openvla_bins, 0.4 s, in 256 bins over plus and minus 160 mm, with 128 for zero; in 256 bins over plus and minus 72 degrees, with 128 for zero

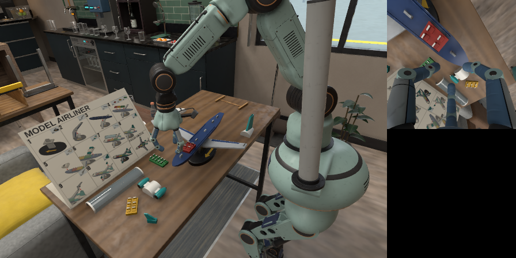R -78 61 799, 5 84 54, -31 53 -79, 51, tips 0 -34 146, 29 17 146, -29 17 146. Base. Camera 631, -5 -84 -54

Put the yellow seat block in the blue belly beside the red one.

74 183 103 127 109 116 92 128 128 128 128 128 128 128 128 128 128 128 128
